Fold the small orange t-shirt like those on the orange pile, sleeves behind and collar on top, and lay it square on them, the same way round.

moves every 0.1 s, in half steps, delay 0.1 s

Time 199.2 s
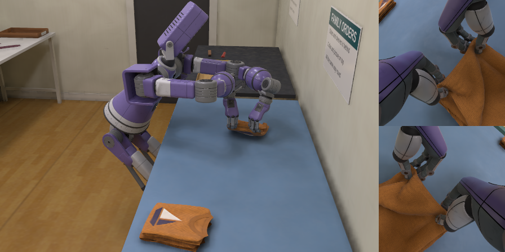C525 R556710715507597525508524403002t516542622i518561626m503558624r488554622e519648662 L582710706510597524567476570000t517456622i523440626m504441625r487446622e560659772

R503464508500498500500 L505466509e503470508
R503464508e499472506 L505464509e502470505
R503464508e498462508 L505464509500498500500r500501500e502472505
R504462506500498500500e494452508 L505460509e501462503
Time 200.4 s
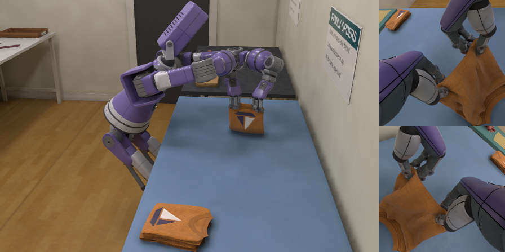C525 R558686719505597522513521403002t516543622i518561626m503558624r488554622e517627668 L584685711507597521563479575000t517455622i523439626m504441625r487447622e561642777

R502462501496494498500 L504464506496492503500
R503464499495492497500 L506464505496490503500
R502466496494490499500 L506464505496490503500
R502468492496488500500 L505468504496488503500
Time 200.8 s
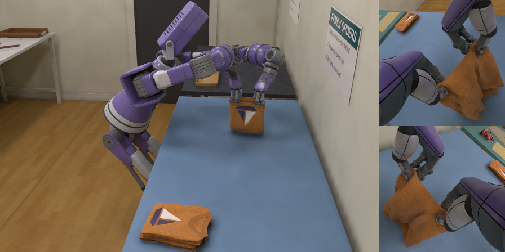C525 R559678719505598518519517403002t516543622i518561626m503558624r488554622e516623669 L585678712503598519559483579000t516456622i521440626m504441625r487447622e560639778

R502466490496486500500 L507468503496486503500
R501470489496484498500 L505470503496484503500
R501470487496484498500e483480490 L505470504496482503500e499482517
R503470484496482498500 L506470505495480502500e499484522
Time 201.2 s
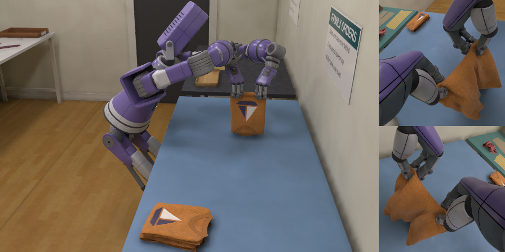C525 R559671716504599516529514405002t517543622i518561626m503558624r488554622e514620668 L586671712499599517550486585000t516455622i521440626m504441625r487447622e560637780

R505472485495480497500 L506472505495478502500e499484522
R505476485495478497500 L507476503496478503500
R505478485496478498500 L507478503496478503500
R506478483496478498500 L507478503496478500500
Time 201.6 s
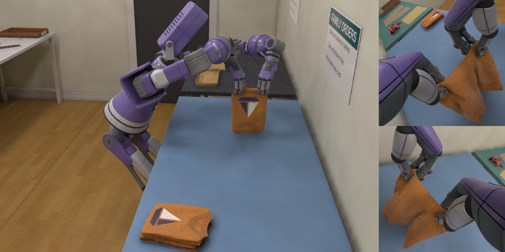C525 R560666713503599513543510410002t517543622i518561626m503558624r488554622e510616665 L587665713495599513537489592000t516455622i521439626m504441625r487447622e560634784

R507482481496478498500 L506480505496476500500
R508482482496478498500 L506484505496476500500
R511482481496478498500 L507484503495476502500
R514484480495478496500 L510484502495476502500
